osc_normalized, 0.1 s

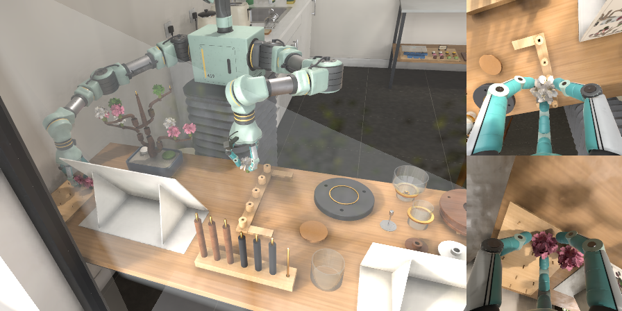R 650 -374 790, 4 -2 -100, -14 99 -3, 46, tips 0 -32 147, 26 15 146, -27 15 146. L 512 316 957, 0 -1 -100, 40 -91 1, 34, tips 0 25 146, 23 -12 146, -21 -12 146. Base. Camera 1267 715 1577, -71 -42 -57, -46 88 -8

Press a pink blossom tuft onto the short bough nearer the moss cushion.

[0.000, 0.000, 0.000, 0.000, 0.000, 0.000, 0.34, 0.000, 0.000, 0.000, 0.000, 0.000, 0.000, 0.000, 0.000, 0.000, 0.000, 0.000, 0.000, 0.000, 0.000, 0.000, 0.73, 0.000, 0.000, 0.000, 0.000, 0.000, 0.000, 0.000, 0.000, 0.000, 0.000, 0.000, 0.000]
